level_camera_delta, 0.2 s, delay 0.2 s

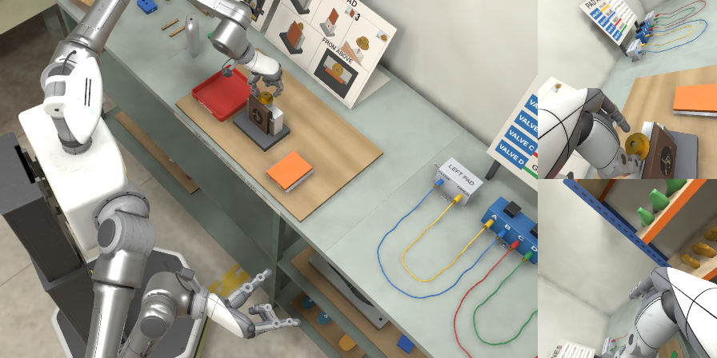R 46 1237 472, 88 9 47, 46 9 -88, 71, tips 9 -10 133, 16 108 136, 7 47 81, -11 43 71. L 19 1502 1211, 0 100 0, -100 0 6, 23, tips 14 -23 134, 17 -78 135, 7 -47 80, -11 -43 71. Base. Camera 1677, 2 85 52, 100 -2 0

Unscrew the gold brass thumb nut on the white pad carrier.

R500500500500500500501t500500500i500505498m500500500r500500499 L500508500500500500493t501495500i500504500m500500501r501500500 B500500500
